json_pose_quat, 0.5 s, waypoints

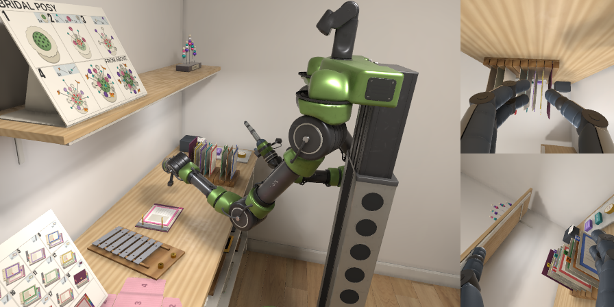R 318 -353 292, 59 -79 17, -35 -43 -83, 126, tips 0 -81 142, 12 80 144, -12 79 143. L 604 -227 130, -8 -84 -54, 99 -11 1, 20, tips 0 19 145, 12 -18 147, -12 -18 147. Base. Camera 155 1094 760, 17 -92 -36, -98 -20 6
{"right": {"position": [0.318, -0.353, 0.292], "rotation": [0.027, -0.364, 0.532, -0.764], "gripper": 0.126, "thumb": [0.000, -0.081, 0.142], "index": [0.012, 0.080, 0.144], "middle": [-0.012, 0.079, 0.143]}, "left": {"position": [0.604, -0.227, 0.130], "rotation": [0.325, 0.655, 0.583, -0.353], "gripper": 0.020, "thumb": [0.000, 0.019, 0.145], "index": [0.012, -0.018, 0.147], "middle": [-0.012, -0.018, 0.147]}, "base": [0.000, 0.000, 0.000]}

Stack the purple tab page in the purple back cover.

{"right": {"index": [0.012, 0.080, 0.143], "middle": [-0.012, 0.080, 0.143]}, "left": {"position": [0.580, -0.356, 0.151], "rotation": [0.436, 0.572, 0.512, -0.469], "thumb": [0.000, 0.019, 0.146]}}
